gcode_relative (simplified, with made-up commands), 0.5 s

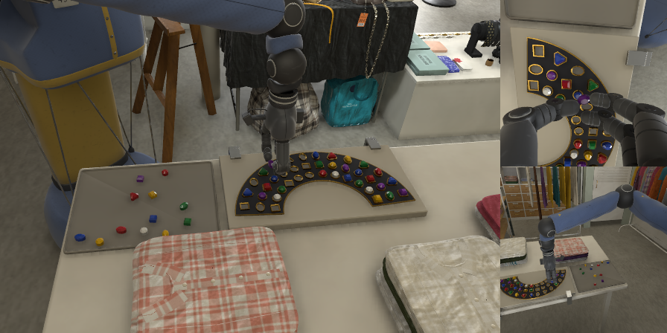R 843 75 49, -2 0 -100, -81 59 1, 8, tips 0 -18 159, 15 18 161, -15 7 159. Base. Camera 1339 -529 725, -52 54 -66, 70 71 3

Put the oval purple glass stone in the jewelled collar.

G91 G1 X11.0 Y25.4 Z-18.5 A-0.1 B-0.4 C-11.9 S0.0
